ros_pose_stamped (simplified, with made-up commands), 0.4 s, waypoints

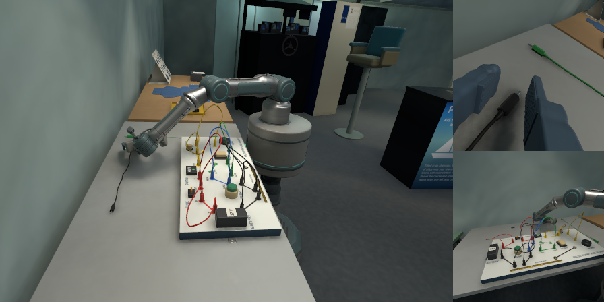R 665 376 39, 61 -70 -37, -71 -69 12, 34. Base. Camera 5 1491 629, 17 -88 -44, -97 -22 7
pose: {position: {x: 0.6649, y: 0.3763, z: 0.0387}, orientation: {x: 0.775, y: -0.293, z: 0.495, w: 0.262}}
gripper: {position: 0.0341}
base: {forward: 0.0000, left: 0.0000, turn_left: 0.000}

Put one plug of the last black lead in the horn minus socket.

pose: {position: {x: 0.6656, y: 0.3772, z: 0.0205}, orientation: {x: 0.776, y: -0.290, z: 0.497, w: 0.259}}
gripper: {position: 0.0281}
base: {forward: 0.0001, left: -0.0002, turn_left: 0.000}
